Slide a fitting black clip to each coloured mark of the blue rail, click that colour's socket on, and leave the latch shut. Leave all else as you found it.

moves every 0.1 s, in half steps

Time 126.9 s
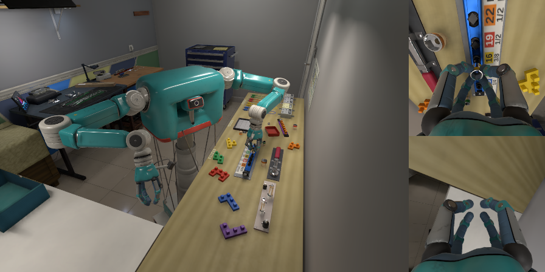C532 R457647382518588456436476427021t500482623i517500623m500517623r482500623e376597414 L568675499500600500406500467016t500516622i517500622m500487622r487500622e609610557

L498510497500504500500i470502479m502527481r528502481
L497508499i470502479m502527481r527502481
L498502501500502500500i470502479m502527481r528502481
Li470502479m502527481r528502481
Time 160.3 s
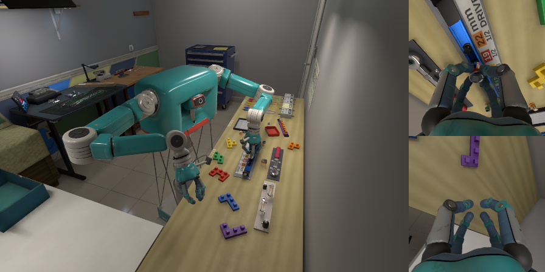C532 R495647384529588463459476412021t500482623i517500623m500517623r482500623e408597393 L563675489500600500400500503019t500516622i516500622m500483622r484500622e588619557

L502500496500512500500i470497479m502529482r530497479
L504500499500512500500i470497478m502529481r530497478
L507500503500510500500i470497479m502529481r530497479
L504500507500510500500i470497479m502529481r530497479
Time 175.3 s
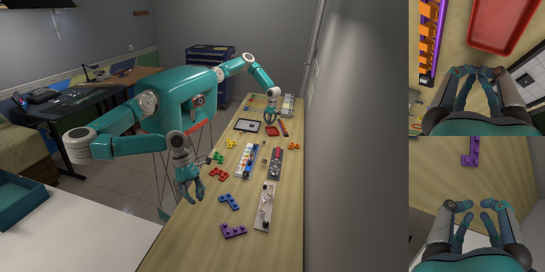C532 R495647384529588463459476412021t500482623i517500623m500517623r482500623e408597393 L612682590500600500457500410009t500511623i512500623m500489623r488500623e572590636

L498502501t500494497i491500495m500509495r510500495
L498504501
hold
Lt500496498i492500496m500508496r508500496
Lt500495498i491500495m500509496r509500495
Lt500494497i489500494m500510495r511500494
Li488500494m500511494r512500494
Lt500493496i487500493m500513493r513500493
Lt500492495i486500492m500514492r514500491
Lt500491495i484500491m500515491r516500491
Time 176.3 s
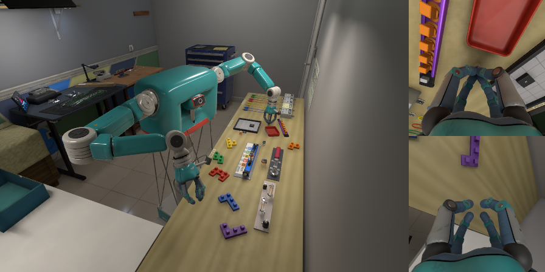C532 R495647384529588463459476412021t500482623i517500623m500517623r482500623e408597393 L612682590500600500457500410002t500508622i509500622m500492622r491500622e572589636

Lt500490494i483500490m500516490r517500489
Li482500489m500517489r518500489
Lt500488493i481500488m500518488r519500488
Lt500488492i480500486m500519487r520500486
Lt500487491i479500485m500521486r521500485
Lt500486491i478500484m500522485r522500484
L498504501t500485490i477500483m500523484r523500483
L498494501i476500482m500524482r524500482
L499480498t500484489i475500481r525500481
L498450494499502498500t500483488i474500480m500526480r526500480
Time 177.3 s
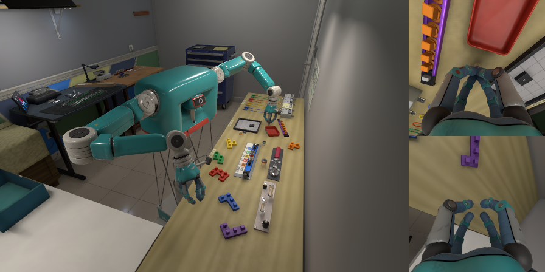C532 R495647384529588463459476412021t500482623i517500623m500517623r482500623e408597393 L612679589500600500457500410002t500508622i509500622m500492622r491500622e571589636

L494428487499504496500t500482487i473500479m500526479r527500479
L483428461501508487500i472500478m500527478r528500478
L472444432502514477500t500481486i471500476m500528477r529500476
L466464417501520476500t500480485i470500475m500529475r530500475
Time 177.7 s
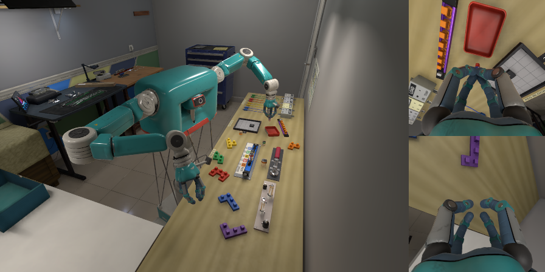C532 R495647384529588463459476412021t500482623i517500623m500517623r482500623e408597393 L608666579512599500450506414002t500507622i509500622m500492622r491500622e569582636

L465482411497526478500
L465492408497530481500e533534473
L464496406496530483500e538546467
L460498404497530488500e543554457
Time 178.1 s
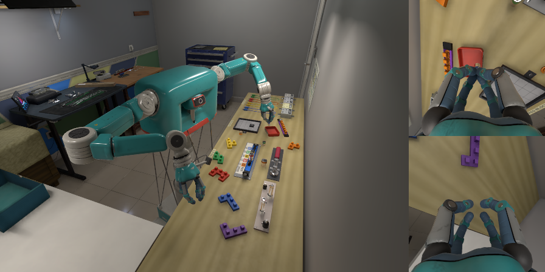C532 R495647384529588463459476412021t500482623i517500623m500517623r482500623e408597393 L601664558525597494433512427002t500507622i509500622m500492622r491500622e576589631

L460500407498530497500
L460498411502530506500
L455498415506530516500
L452498421508528519500
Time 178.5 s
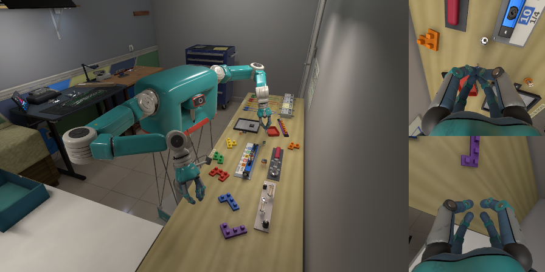C532 R495647384529588463459476412021t500482623i517500623m500517623r482500623e408597393 L591664538517598491418509444002t500507622i509500622m500492622r491500622e586601617

L450498425511526519500
L445498428513522520500
L440502432513520520500
L448514443509512513500
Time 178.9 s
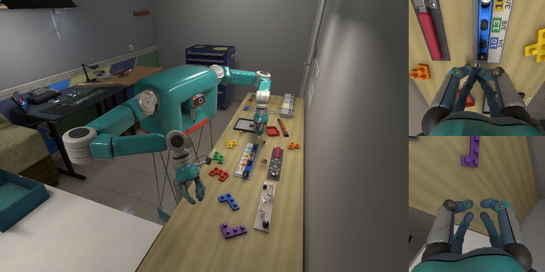C532 R495647384529588463459476412021t500482623i517500623m500517623r482500623e408597393 L579665523502600498409501458002t500507622i509500622m500492622r491500622e592609597

L460524457506506508500
L478528478
L493526493
L498516501
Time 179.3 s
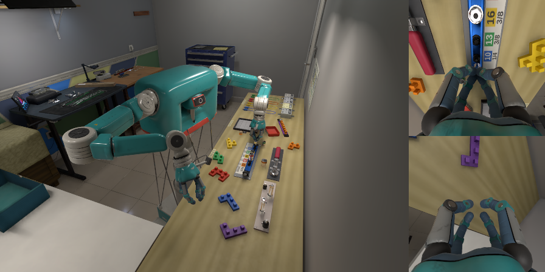C532 R495647384529588463459476412021t500482623i517500623m500517623r482500623e408597393 L575672518499600500408499460002t500507622i509500622m500492622r491500622e592615589

L498506501
hold
hold
hold
L500500500502504499500
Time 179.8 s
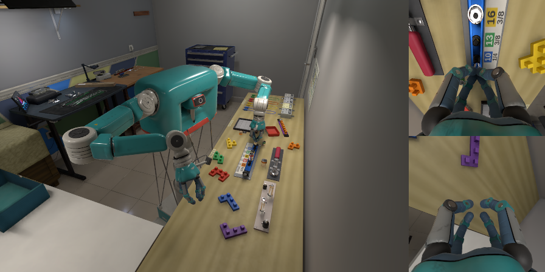C532 R495647384529588463459476412021t500482623i517500623m500517623r482500623e408597393 L575672518499600500408499460002t500507622i509500622m500492622r491500622e592615589

L499504498501506497500
L498506497501508497500
L498510497500508500500
L501512497500508500500
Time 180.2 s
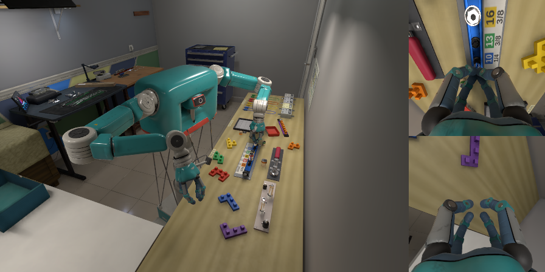C532 R495647384529588463459476412021t500482623i517500623m500517623r482500623e408597393 L575675518500600501406500465002t500507622i509500622m500492622r491500622e592616587

L500512500500510500500
hold
hold
L498502501
L498504501500494500500
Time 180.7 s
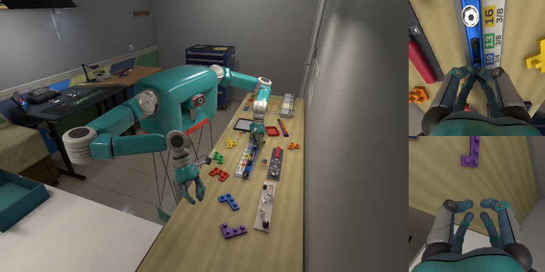C532 R495647384529588463459476412021t500482623i517500623m500517623r482500623e408597393 L575676517500600500405501469002t500507622i509500622m500492622r491500622e592617587

L498506501500488500500
L498506501500486500500
L499506503500486500500
L499506503500486500500
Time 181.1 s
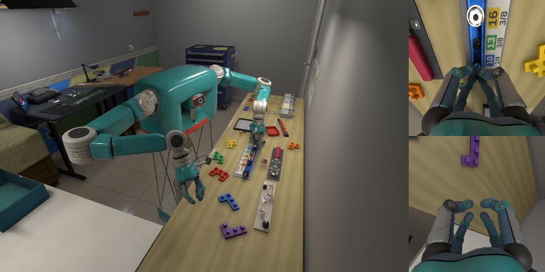C532 R495647384529588463459476412021t500482623i517500623m500517623r482500623e408597393 L575676517501600500408501460002t500507622i509500622m500492622r491500622e592617587

L499506503500486500500
L498506501500486500500
L498506501500486500500
L501506502501486502500
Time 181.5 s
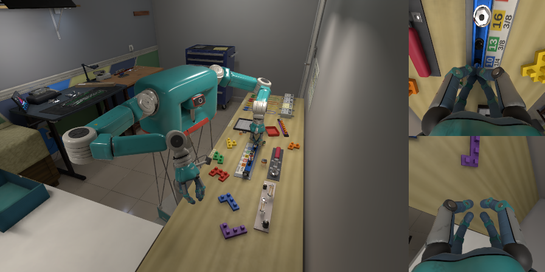C532 R495647384529588463459476412021t500482623i517500623m500517623r482500623e408597393 L575676517501600500413501451002t500507622i509500622m500492622r491500622e592618587

L501506502501486502500
L498506501500484500500
L498506501500484500500
L500498500500502500500
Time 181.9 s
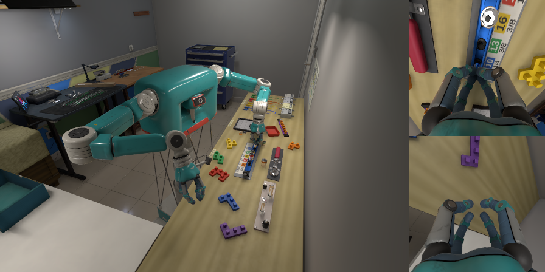C532 R495647384529588463459476412021t500482623i517500623m500517623r482500623e408597393 L575676517500600500418500442002t500508622i509500622m500492622r491500622e592618587

hold
hold
hold
hold
L500504500500502500500
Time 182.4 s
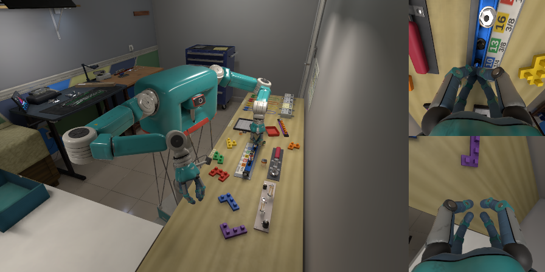C532 R495647384529588463459476412021t500482623i517500623m500517623r482500623e408597393 L575676517500600500416500445002t500508622i509500622m500492622r491500622e592618587

L500508500498506501500t500485490i476500483m500523483r524500483
L498512501t500489493i481500488m500518488r519500488
L498516501t500492495i485500491m500514491r515500491
L500518500t500494496i488500493m500511493r512500493
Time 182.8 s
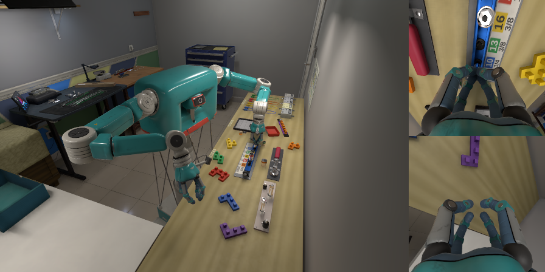C532 R494647384529588462459476412021t500482623i517500623m500517623r482500623e408596393 L575676517500600500415500448002t500508622i509500622m500492622r491500622e592618588

L501522502t500495497i491500495m500508495r509500495
L499524503t500496498i492500496m500507497r508500496
L499526503t500497499i494500497m500505498r506500498
Lt500498499
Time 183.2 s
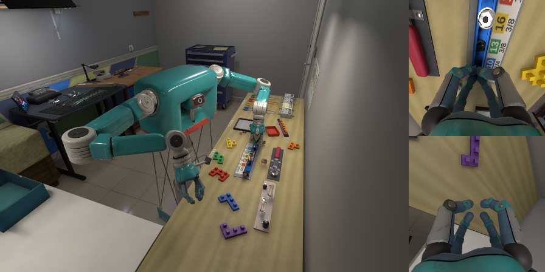C532 R494647385529588462459476412021t500482623i517500623m500517623r482500623e408597393 L575677517500600499415500448003t500508622i509500622m500492621r491500621e591619588

Li495500497m500504498r505500498
Li496500498m500504499r505500498
Lm500503499
L501516502t500499500r504500499
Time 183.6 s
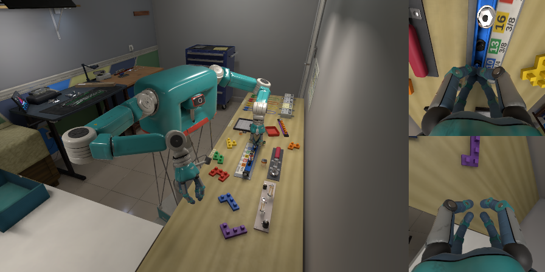C532 R494647385529588463459476412021t500482623i517500623m500517623r482500623e408597393 L575678517500600499415500448003t500508621i509500622m500492621r491500622e591619588

L501502502t500504501i502500500m500497500r498500500
L501484502500500500500t500514502i513500501m500487502r488500501
L511470509499508498500t500520502i520500502m500480502r480500502
L519466518498520497500t500517501m500481502
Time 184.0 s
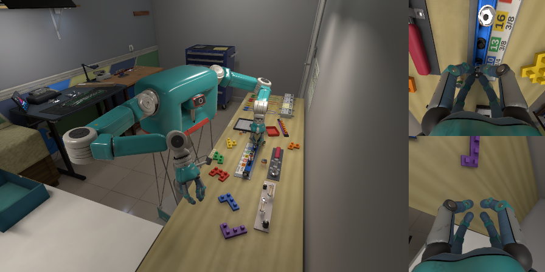C532 R495647384529588463459476412021t500482623i517500623m500517623r482500623e408597393 L576675518500600499413500450024t500520623i518500623m500482623r482500622e592617589

L522476519498530497500i512500501r488500501
L520488516498536497500m500494500
L520494516498536497500
L520496516501536497500
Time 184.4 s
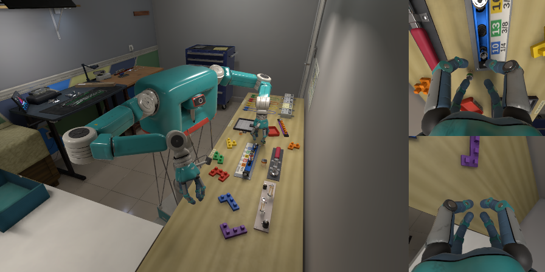C532 R495647384529588463459476412021t500482623i517500623m500517623r482500623e408597393 L581672522502600497404502473045t500529623i529500624m500471623r471500623e592612594

L518498517502538499500
L520498516503538501500
L520498516504536502500
L520498516504534502500
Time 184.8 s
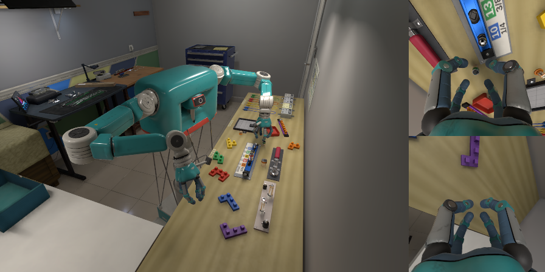C532 R495647384529588463459476412021t500482623i517500623m500517623r482500623e408597393 L586672525502600499400502501046t500529623i530500624m500470623r470500624e592610597

L520502516501530502500
L521504517501524502500
L520512516501514502500
L515516512
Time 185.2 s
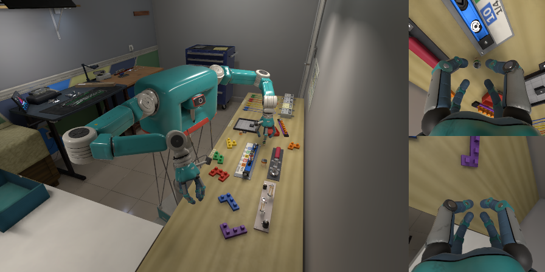C532 R495647384529588463459476412021t500482623i517500623m500517623r482500623e408597393 L590673528500600500402500519046t500529623i530500624m500470623r470500624e592608600

L507514507
L502506503
hold
hold
L497500499t500495500i494500500m500504500r505500500
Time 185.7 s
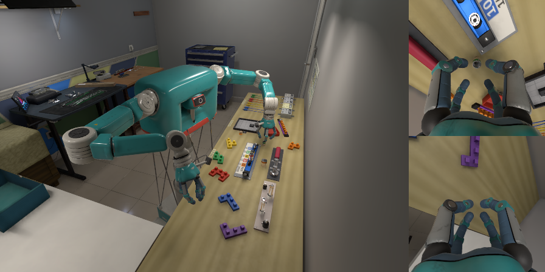C532 R495647384529588463459476412021t500482623i517500623m500517623r482500623e408597393 L591676529500600500402500519046t500529623i530500624m500470623r470500624e591609601

L496504498t500494500m500505500r506500500
L496508498t500494500i494500500m500505500r506500500
L496512498t500494500i493500500m500505500r506500500
L494514499t500494500i494500500m500505500r506500500
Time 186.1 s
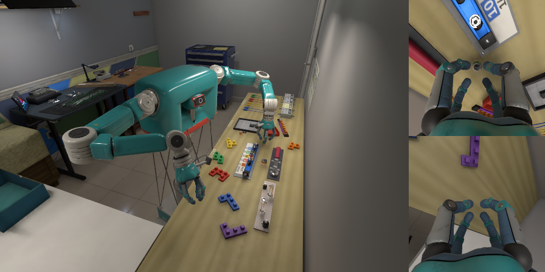C532 R495647384529588463459476412021t500482623i517500623m500517623r482500623e408597393 L591678529500600500402500519034t500523623i523500624m500475623r476500624e591611600

L496514501502500499500t500494500i493500500m500505500r506500500
L498518501t500494500i493500500m500505500r506500500
L500520500t500494500i493500500m500505500r506500500
L500516500t500494500i493500499m500505500r506500499
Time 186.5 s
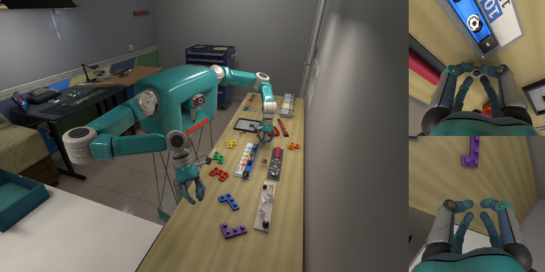C532 R495647384529588463459476412021t500482623i517500623m500517623r482500623e408597393 L590682529500600501402500519021t500515624i516500624m500481623r483500624e591613599

L500512500t500494500i493500499m500505500r506500500
Lt500494500i498500499m500506500r502500500
L498502501t500492495i487500493m500512494r513500493
Lt500485489i476500484m500524485r525500483
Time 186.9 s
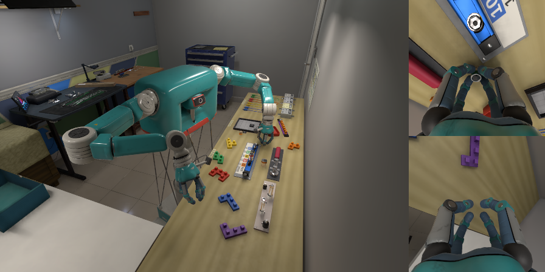C532 R495647384529588463459476412021t500482623i517500623m500517623r482500623e408597393 L591684529500600500402500519015t500511624i513500624m500483624r485500624e591614599

Lt500479484i469500476m500532476r533500475
Lt500480486r531500477
Lt500482487i471500478
Li472500479m500531478
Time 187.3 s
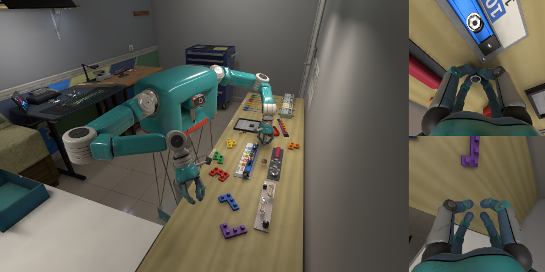C532 R495647384529588463459476412021t500482623i517500623m500517623r482500623e408597393 L590684529500600500402500519012t500509622i511500622m500483623r486500623e591614599

Lt500483488
hold
hold
L498488501
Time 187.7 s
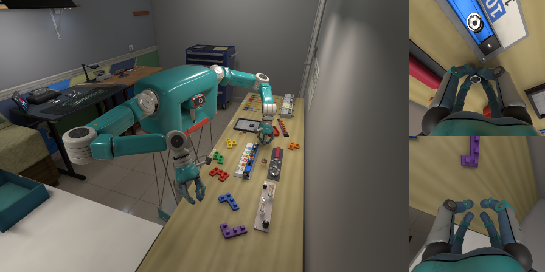C532 R495647384529588463459476412021t500482623i517500623m500517623r482500623e408597393 L590684529500600500402500519012t500509621i511500622m500483623r486500623e591614599

L497476499t500483489i472499480r531499477
L495450496499498498500i472499480m499532477r531499477
L489430491498494497500i472498480m499532477r531499477
L482436483494482494500i472498480m499532477r531498477
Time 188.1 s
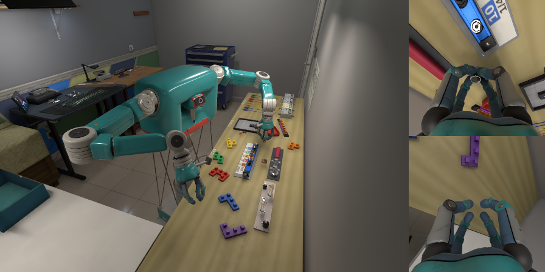C532 R495647384529588463459476412021t500482623i517500623m500517623r482500623e408597393 L589675528501600500401501517012t500509622i511500622m500483623r486500623e592610599

L473458477492472491500i472498480m499532477r531498477
L470476472490466492500i472498480m499532477r531498477
L468486471489464495500i472498480m499532476r531498476
L468492471494464499500i472498480m499532476r531498476
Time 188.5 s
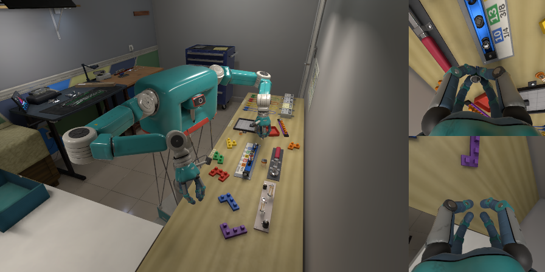C532 R495647384529588463459476412021t500482623i517500623m500517623r482500623e408597393 L583669522507600494401507493012t500509622i511500622m500483623r486500623e592610596

L467496469499464506500t500484489i472498480m499532476r531498476
L467498469503466508500i472497480m499532476r531497477
L468500471504468509500i472497480m499532476r530497477
L468504471507474510500i473497480m499532476r531497477
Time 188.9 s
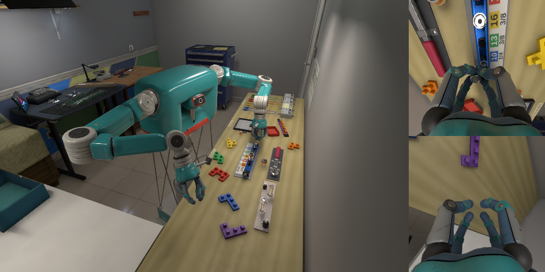C532 R495647384529588463459476412021t500482623i517500623m500517623r482500623e408597393 L576669515504600496406502467012t500509622i511500622m500483623r486500623e593614587

L468508471507480507500i473497480m499532476r531497477
L477516477505488504500i473497481m499532476r531497477
L488522489i473497481m499532476r531497477
L494516499i473497481m499532476r531497477
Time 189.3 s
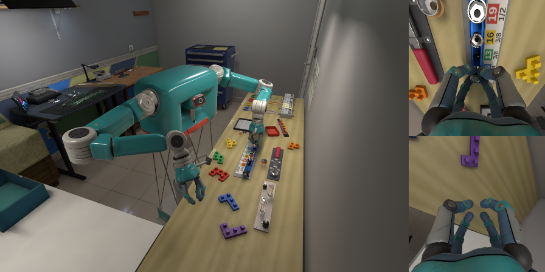C532 R495647384529588463459476412021t500482623i517500623m500517623r482500623e408597393 L572673510500600501409500458012t500509622i511500622m500483623r486500623e592618579

L497506499t500484490i473496481m499532476r531497477
Li473496481m499532476r531497477
Li473496481m499532476r531496477
Li473496482m498532476r531496477
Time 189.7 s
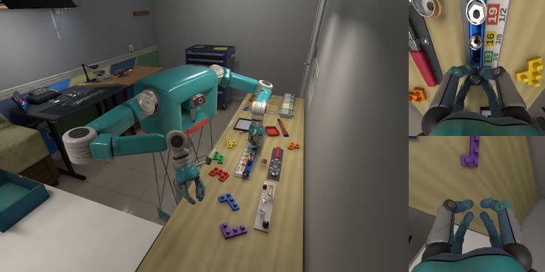C532 R495647384529588463459476412021t500482623i517500623m500517623r482500623e408597393 L571674510500600500409500458012t500509622i511500622m500483623r486500623e592619579

Li473496482m498533476r531496477
Li473496481m498533475r531496477
L498500497498504501500i473496481m498533475r531496477
L496504491498508501500t499485490i473496481m498533475r531496477
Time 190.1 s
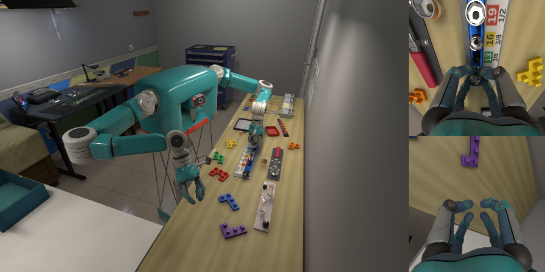C532 R495647384529588463459476412021t500482623i517500623m500517623r482500623e408597393 L571674509500600500408500460012t500509622i511500623m500483623r486500623e592619579

L494506487500510500500i473496481m498533475r531496477
L494508487500510500500i473496481m498533475r531496477
L496510491500508500500i473496482m498533475r531496477
L498510497i473496482m498533475r531496477
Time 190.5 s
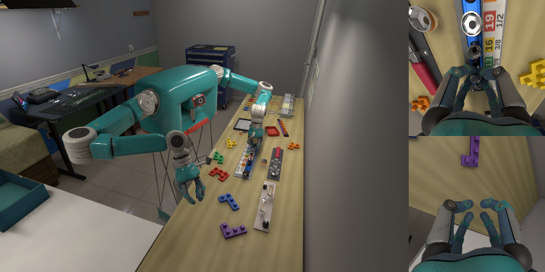C532 R495647384529588463459476412021t500482623i517500623m500517623r482500623e408597393 L570677507499600500406500466012t500509622i511500623m500483623r486500623e591620576

L500506500t499485491i473495482m498533475r531496477
Li473495482m498533475r531496477
Li473495482m498533475r531496477
Li473495481m498533474r531496476
Li473495481m498533474r531496476
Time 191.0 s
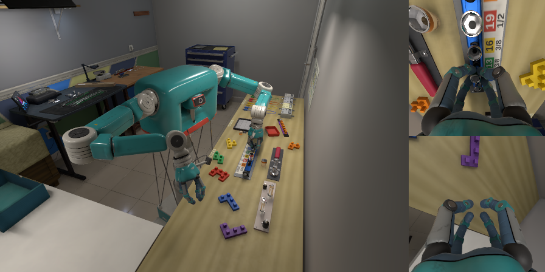C532 R495647384529588463459476412021t500482623i517500623m500517623r482500623e408597393 L570678507500600500406500466012t500509622i511500623m500483623r486500623e591621576

L497500499499496498500i473495481m498533474r531496476
L499502498499490498500i473495481m498533474r531495477
L499502498500488500500t499486491i473495481m498533474r531495477
L502500499500490500500t499486491i473495481m498533475r531495477
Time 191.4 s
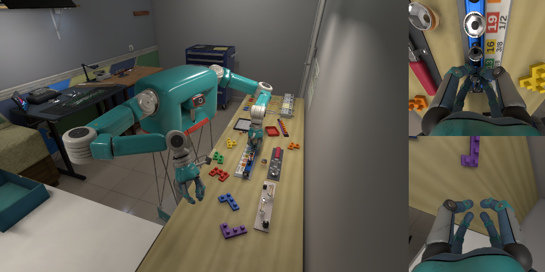C532 R495647384529588463459476412021t500482623i517500623m500517623r482500623e408597393 L570678506500600500408500461012t500509622i511500623m500483623r486500623e591621576

L501500502500490500500t499486491i473495481m498533475r531495477
L501502504500488500500t499486491i473495481m498533475r531495477
L499502503500488500500t499486491i473495481m498533474r531495476
L499500503500490500500t499486491i473495481m498533474r531495476
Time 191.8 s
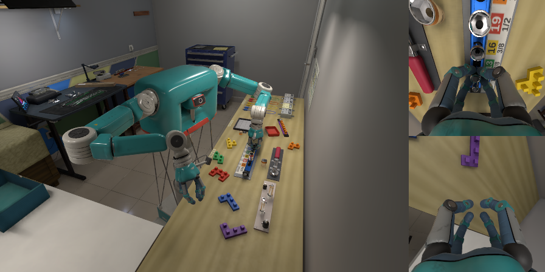C532 R495647384529588463459476412021t500482623i517500623m500517623r482500623e408597393 L570678507500600500412500453012t500509622i511500623m500483623r486500623e591622576

L498500501500490500500t499486491i473495481m498533474r531495476
L497502499500488500500t499486491i473495481m498533474r531495476
L497502499500488500500i473495482m498533475r531495477
L499502498500490500500i474494482m498533475r531495477
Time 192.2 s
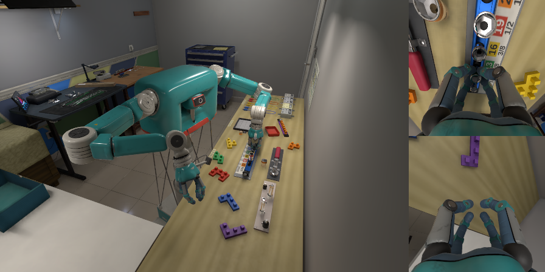C532 R495647384529588463459476412021t500482623i517500623m500517623r482500623e408597393 L570678507500600500416500446012t500510622i511500623m500484622r486500623e591622576

L499502498500492500500i474494482m498533475r531495477
L498498501500502500500t499486492i474494482m498533475r531495477
Lt499486492i474494482m498533475r531495477
Lt499486492i474494482m498533475r531495477
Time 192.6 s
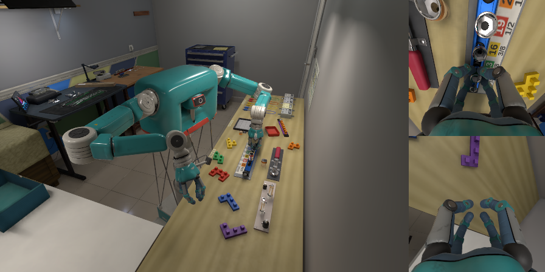C532 R495647384529588463459476412021t500482623i517500623m500517623r482500623e408597393 L570678507500600500416500446013t500510622i511500623m500484622r486500623e591622576

Li474494482m498533475r531495477
Li474494482m498533475r531495477
Lt500491495i483498490m498522487r520498488
L500502500t500499499i497499498m500504498r504499498
Lt500501500i501500500m500499500r499500500
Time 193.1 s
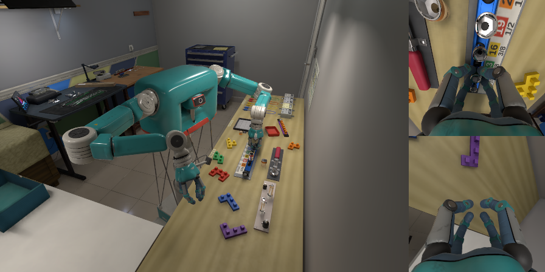C532 R495647384529588463459476412021t500482623i517500623m500517623r482500623e408597393 L570678506500600500416500446015t500511623i512500623m500482623r485500623e591622576

Lt500503500i503500500m500498500r498500500
L499496503t500504500i504500500m500497500r498500500
L499482503r498500500
L501472504
